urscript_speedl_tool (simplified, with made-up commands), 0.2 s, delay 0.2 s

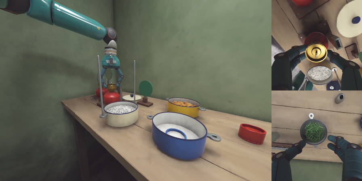R 378 19 93, 0 100 -1, -84 0 54, 56, tips 0 -37 145, 12 36 146, -12 36 146. L -128 70 479, -2 100 1, 95 1 31, 47, tips 0 32 145, 12 -32 147, -12 -32 147. Base. Camera 964, 0 20 98, 100 0 0

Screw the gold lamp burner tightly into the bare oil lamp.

right: speedl(in_tool([0.000, 0.000, 0.000, 0.00, 0.00, 0.00]), a=5)
right: rq_move(141)
right: set_thumb([0.000, 0.000, 0.000])
right: set_index([0.000, 0.000, 0.000])
right: set_middle([0.000, 0.000, 0.000])
left: speedl(in_tool([0.002, -0.003, 0.001, 0.00, 0.00, 0.00]), a=5)
left: rq_move(191)
left: set_thumb([0.000, 0.000, 0.000])
left: set_index([0.000, 0.000, 0.000])
left: set_middle([0.000, 0.000, 0.000])
set_base([0.000, 0.000, 0.00])
